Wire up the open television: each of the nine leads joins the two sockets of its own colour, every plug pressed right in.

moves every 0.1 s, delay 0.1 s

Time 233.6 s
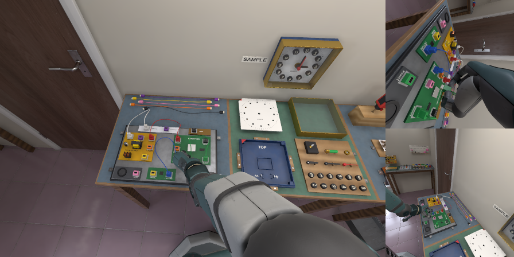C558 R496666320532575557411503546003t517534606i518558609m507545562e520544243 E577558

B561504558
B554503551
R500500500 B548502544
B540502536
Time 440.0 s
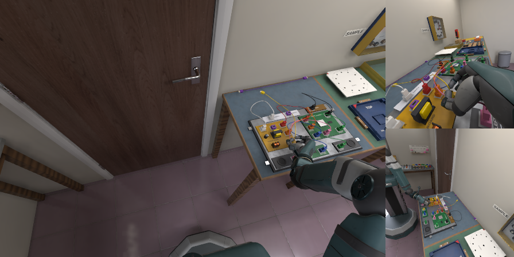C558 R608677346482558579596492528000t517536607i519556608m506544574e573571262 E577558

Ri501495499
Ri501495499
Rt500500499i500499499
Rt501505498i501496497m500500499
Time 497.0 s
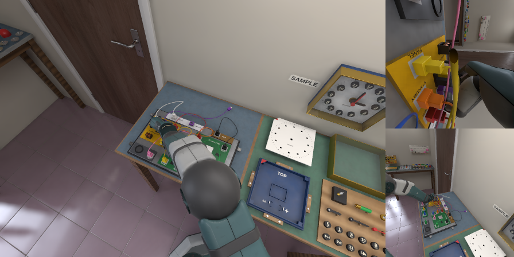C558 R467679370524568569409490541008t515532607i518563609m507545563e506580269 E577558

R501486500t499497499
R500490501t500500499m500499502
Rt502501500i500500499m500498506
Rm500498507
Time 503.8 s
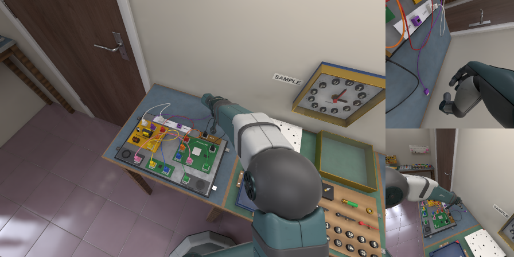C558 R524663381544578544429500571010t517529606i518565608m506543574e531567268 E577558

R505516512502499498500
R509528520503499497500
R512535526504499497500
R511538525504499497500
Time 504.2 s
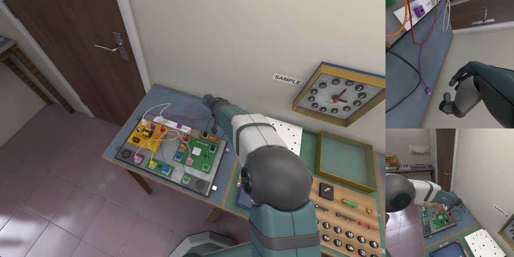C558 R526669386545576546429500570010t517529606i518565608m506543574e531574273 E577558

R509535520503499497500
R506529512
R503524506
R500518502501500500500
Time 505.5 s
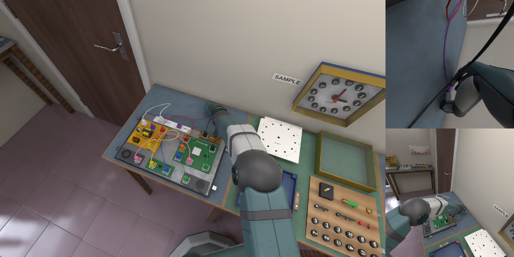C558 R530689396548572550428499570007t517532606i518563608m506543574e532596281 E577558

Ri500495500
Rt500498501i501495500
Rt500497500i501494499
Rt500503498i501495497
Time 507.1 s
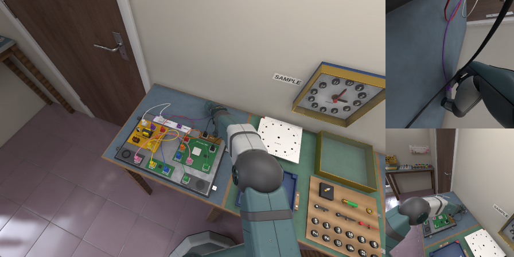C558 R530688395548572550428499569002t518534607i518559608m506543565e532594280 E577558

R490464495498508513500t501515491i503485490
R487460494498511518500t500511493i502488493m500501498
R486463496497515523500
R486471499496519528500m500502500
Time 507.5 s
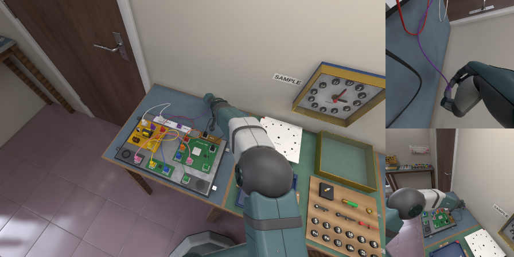C558 R526674393540581544437489577002t518534607i518559608m506544562e531583276 E577558

R487480502495523532500t501512493i503487492
R487486503495525534500
R487488503495526534500t501515491i503485490
R487489502496526534500t502517490i504483489
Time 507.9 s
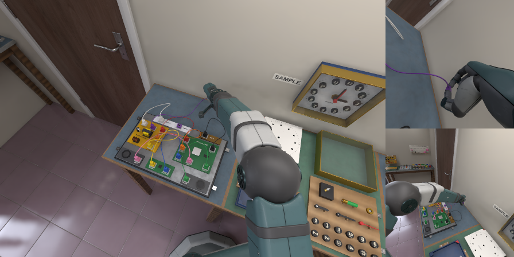C558 R519665393511595530473474593003t518534606i518558608m506546562e531578274 E577558

R487489503496526535500t502520488i504481487
R488490502495526534500t503522486i504479485
R488491502495526534500t503524484i505477483
R488491501495526533500
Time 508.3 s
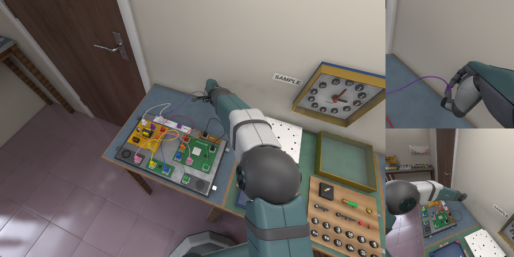C558 R512660393473593526523480595003t518534606i518559608m506546562e530577274 E577558

R489493501496522529500
R492494501497517521500
R495496500498510513500
R498498500t503521486i504480485
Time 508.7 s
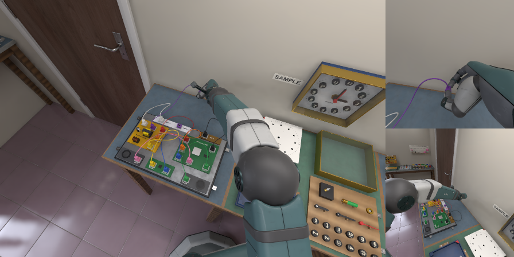C558 R506657394446577534557504582003t518534607i519558609m506546562e529576273 E577558

Rt502517489i503483488m500500498
Rt501513492i502487491
Rt501511494i502489493m500500499
Rm500500501
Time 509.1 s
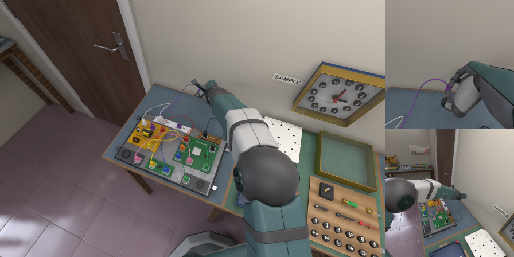C558 R506656394445576535559506581003t518534606i521558609m506546561e529576273 E577558

B499500499
B496500497
B492500494
B487500490
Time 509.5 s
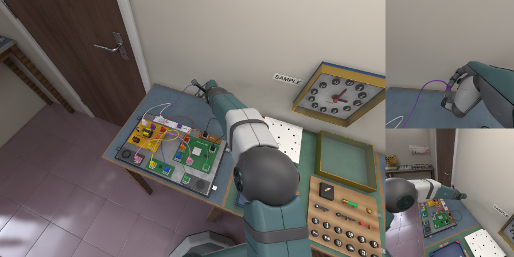C558 R506656394445576535559506581003t517534606i520558608m506546562e529576273 E577558

B483500485
B478501479
R501500500 B473501475
B469501472
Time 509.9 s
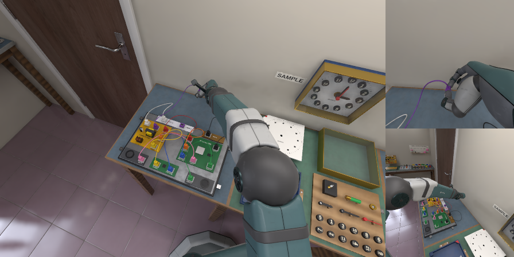C558 R506656394445576535559505581003t517534606i520558608m506546562e529576273 E577558

B465502469
B461502466
R501499499 B457503465
B453503464
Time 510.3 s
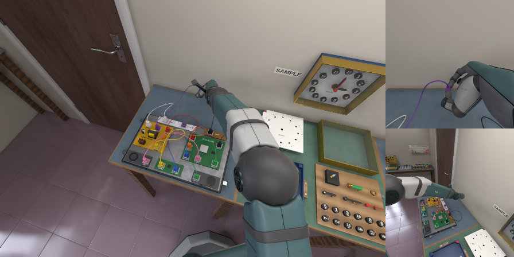C558 R506656395445576535559505581003t517534606i520558608m506546562e529576273 E577558

B449503463
B446503462
B443504460
R501500500 B440504459
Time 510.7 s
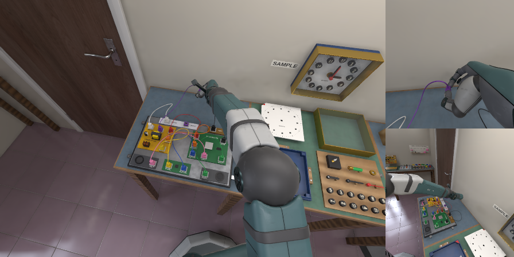C558 R506656394445576535559505581003t517534606i520558608m506546562e529576273 E577558

Rt503511494m500499501 B436504460
R499500500 B434504460
B432504458
B430504457
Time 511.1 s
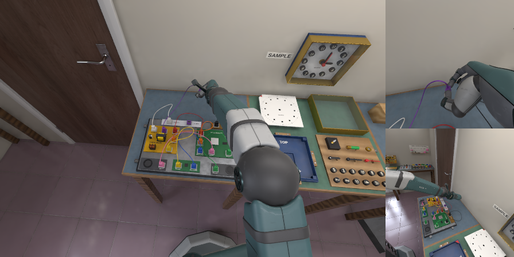C558 R506656394445576535559505581003t518534606i520558608m506545562e529576273 E577558

B428504456
B427504455
B426504454
B425504454
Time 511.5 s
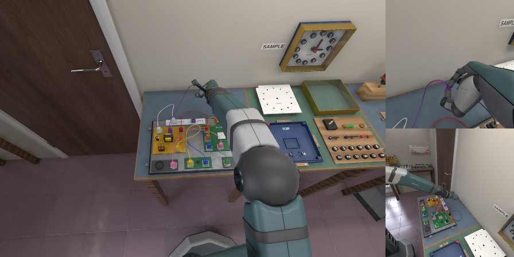C558 R506656395445576535559505581003t519534606i520558608m506545563e527576272 E577558

B424504453
B423504452
B423505452
B423505452
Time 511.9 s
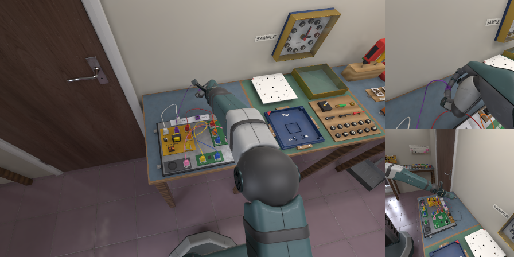C558 R506656395445576535559505581003t519534606i520558608m506545563e529576273 E577558

B424504454
B425504455
B426504454
B427504456
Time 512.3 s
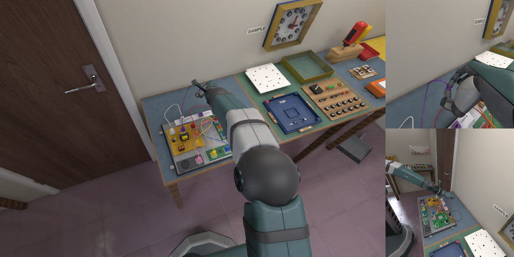C558 R506656394445576535559505581003t519534606i520558608m506545563e529576273 E577558

B428503458
B430503459
B432503459
B434503461
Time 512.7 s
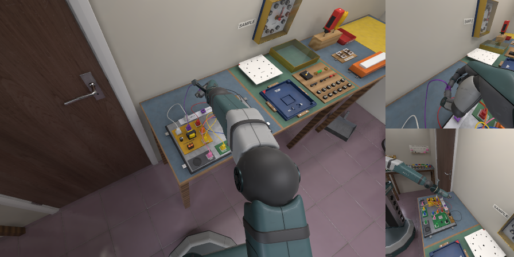C558 R506656394445576535559505581003t519534606i520558608m506545563e529576273 E577558

B437502463
B439502465
B442502466
B445501467
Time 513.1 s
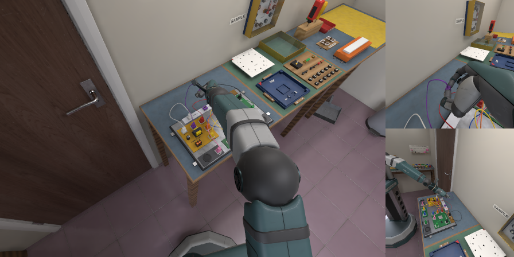C558 R506656394445576535559505581003t519534606i520558608m506545563e529576273 E577558

B449501470
R500500500 B452501471
B456501473
B460501476
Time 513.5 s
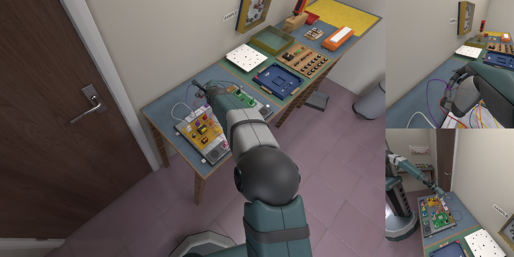C558 R506656394445576535559505581003t519534606i520558608m506545563e529576273 E577558

B464500479
B468500481
B473500483
R500500500 B477500485
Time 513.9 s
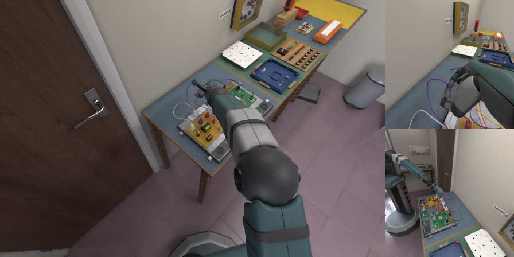C558 R506656394445576535559505581003t519534606i520558608m506545563e529576273 E577558

B481500488
B485500490
B490500492
B495500495
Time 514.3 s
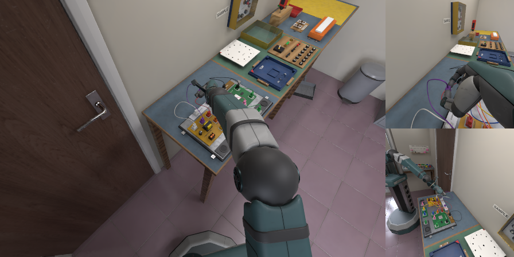C558 R506656394445576535559505581003t519534606i520558608m506545563e529576273 E577558

hold
hold
hold
hold
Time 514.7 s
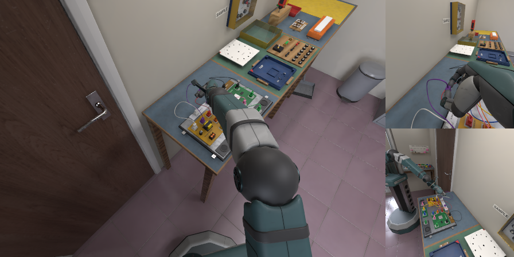C558 R506656394445576535559505581003t519534606i520558608m506545563e529576273 E577558

hold
hold
R506506505498500499500t501509496i500492495
R514513511495501498500t502507497i500493496
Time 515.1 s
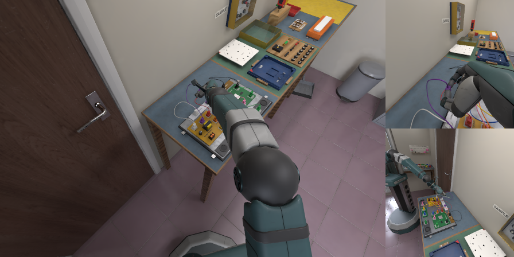C558 R506657395445576535559506581003t519534606i520558608m506545563e529578274 E577558

R522523518492501497500t501505497i500495497
R525530522491501497500t501505498i500496498
R520533517493501497500t500504498
R513530509496501499500
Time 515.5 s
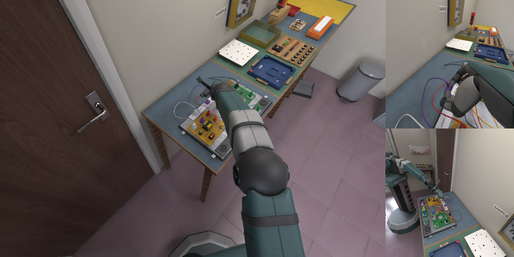C558 R514665401448581527560511579003t520534606i518558608m506545563e532591279 E577558

R506522504t500503498i501497498
R503514501
R501507501i500497499m500500501
Rt499502499m500500502
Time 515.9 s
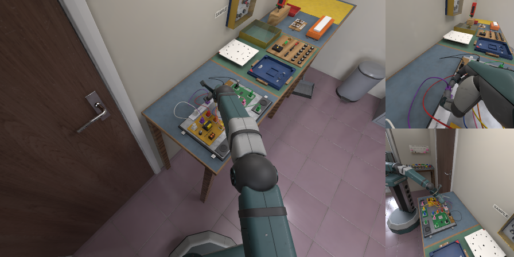C558 R517676404450583525561514578003t519534606i519559608m506545563e533603282 E577558

Ri500497499
hold
Rm500500501
hold
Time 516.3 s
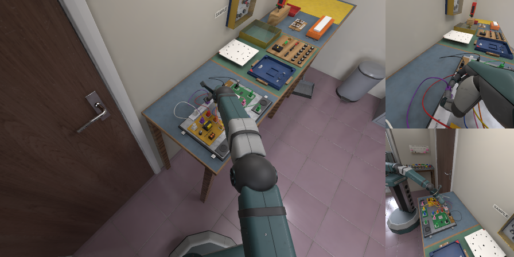C558 R517676404450583525561514578003t519534606i518559608m506545564e533604282 E577558

R501501499
R502503497502500500500
R502505496503500500500
R501505498
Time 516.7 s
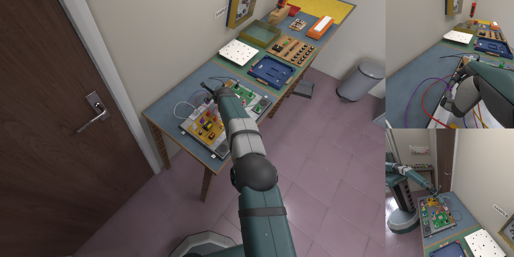C558 R518677403450582526561512578003t519534606i518559608m506545565e533602282 E577558

R499504500501500500500
R498504502502500501500
R498502502503501501500
R501502502504501501500
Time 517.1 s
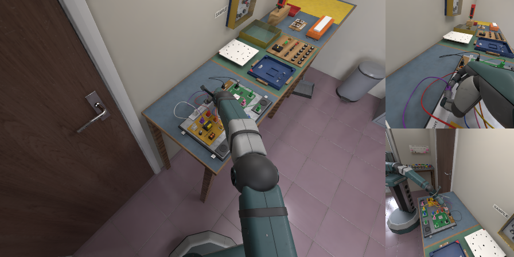C558 R517679403449581528561511579003t519534606i518559608m506545565e533602282 E577558

R502502502505501501500
R500502498507501501500m500500501
R499502496509501502500t500503498
R501503497509501501500t500504498i501496498m500500499
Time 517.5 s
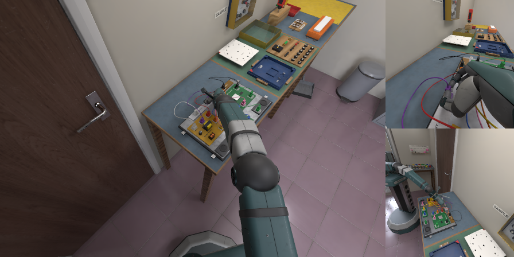C558 R517679404448578535562506578003t519533606i518559608m506545565e533601282 E577558

R502503498508501501500i501495498
R500503498507500501500t499505498m500500498
R499502497506500501500i501494497
R500502497506500501500t499506498m500500499
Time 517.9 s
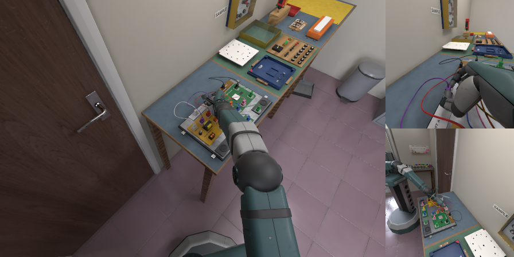C558 R518679404447572545562497578003t519534606i518558608m506545564e533598281 E577558

R500503498505500500500
R499502499503500500500
Rm500501499
hold
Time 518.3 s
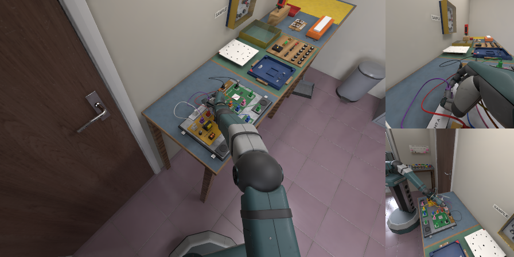C558 R517679403447569550563492578003t518534606i518559608m506545563e533597281 E577558

hold
R499502500498499498500t500508496i501492496m500500501
R499502500497498496500t501516491i503485491m500499502
R499503500501501501500t502524485i505477484
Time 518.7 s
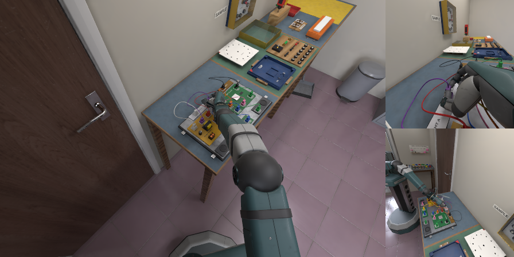C558 R517679403448570548562492578003t518534606i518559608m506545563e533597281 E577558

R499504499505504507500t503525484m501500500
R499504499503502504500i505477483m500500499
R499505500498499498500
R498506501m500500499
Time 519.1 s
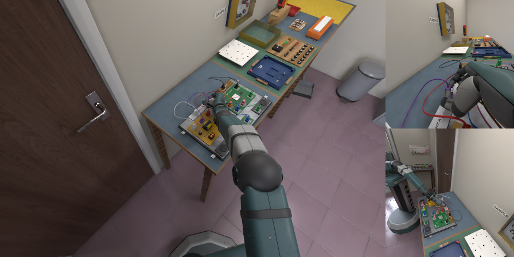C558 R517679403446566552564492577003t518534606i519559608m507545564e533598281 E577558

R499508500498499499500
R499509500
R498511500
R498512500
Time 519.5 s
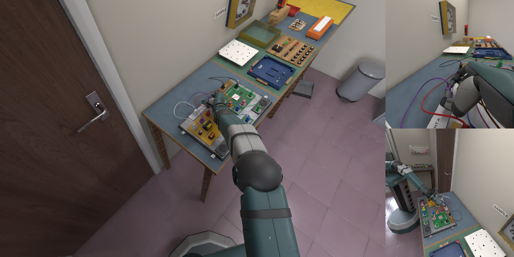C558 R517680403447568550563491578003t519534606i519559608m507545563e533598282 E577558

R498513500
R498514500
R499512500
R499508499
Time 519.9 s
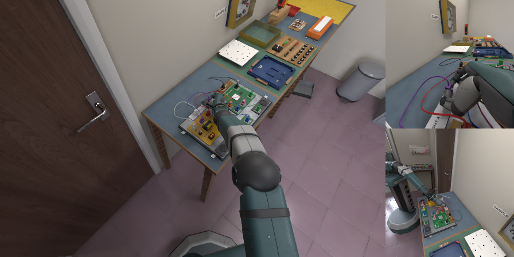C558 R517682403447568550563492578002t520535606i519559608m507545563e533600282 E577558

R499506499
R500506499
hold
hold
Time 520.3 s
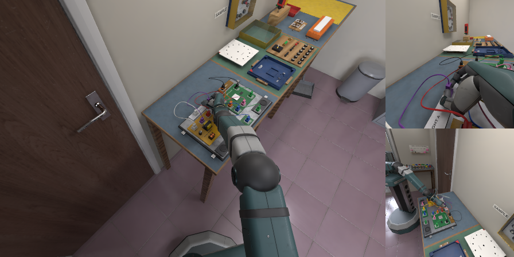C558 R517682403447568550563492578002t520535606i518559608m507545563e533600282 E577558

R500503499t500518488i504482488m500500502
R500501499t498506497i501494496m500499506
R500500499t497497501i499503500m500497509
R500499499t497495501i499505500m500499508
R500498500500500500500i499505500m500500506
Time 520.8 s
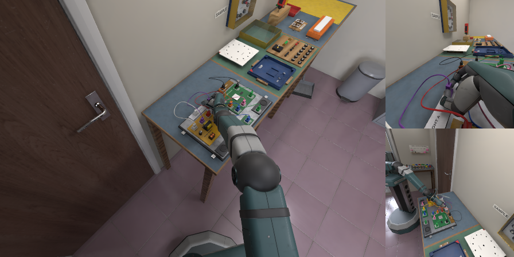C558 R517682403447569550563492578002t520535606i518559608m507543568e533600281 E577558

R500495500t498496500
R500489500t499498499i500501500
R500486500t500500499i500499500
R500489500t501501500
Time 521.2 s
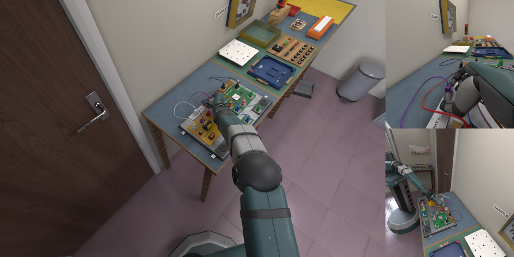C558 R517680403447569550563492578009t517530607i518564608m507543574e533598281 E577558

R500493501
R499496500
hold
R499500500
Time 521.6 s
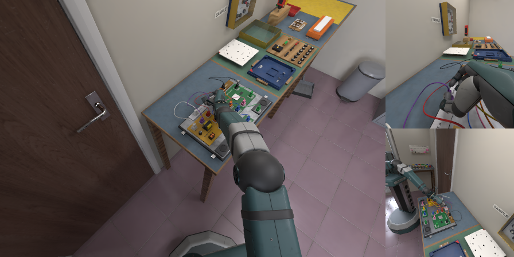C558 R517676403447569550563492578008t518530607i518563608m507543574e533595280 E577558

Rt500504500i501495500
hold
Rt500504500i501495500
Rt500503500i500495500
